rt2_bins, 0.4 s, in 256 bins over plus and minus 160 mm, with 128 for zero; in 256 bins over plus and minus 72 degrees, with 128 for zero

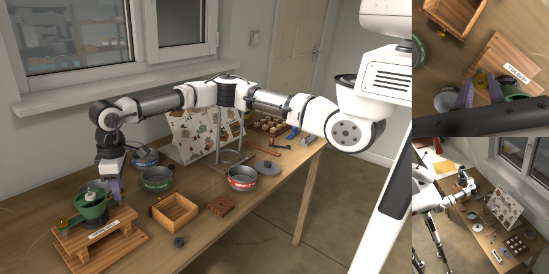R 676 379 125, -1 0 -100, -76 64 1, 26. Base. Camera 108 648 590, 61 -66 -45, -73 -69 2

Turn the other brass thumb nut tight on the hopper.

0 128 128 128 128 127 52 255 128 128 128
